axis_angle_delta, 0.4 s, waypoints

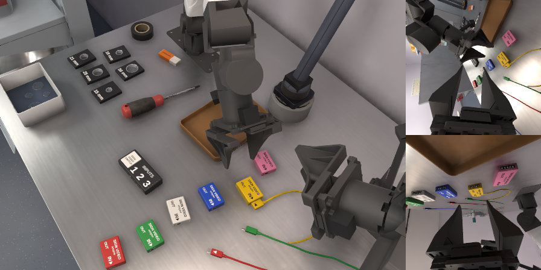R 227 71 66, 16 65 -75, -98 21 -3, 54. L 205 184 188, 20 -86 -47, -13 45 -88, 44. Camera 524 315 656, -38 -45 -81, -80 59 4

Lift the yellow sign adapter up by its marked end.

right position: -0.2 1.9 -3.7; rotation: -0.68 0.46 0.57 3.7; gripper: 5.5
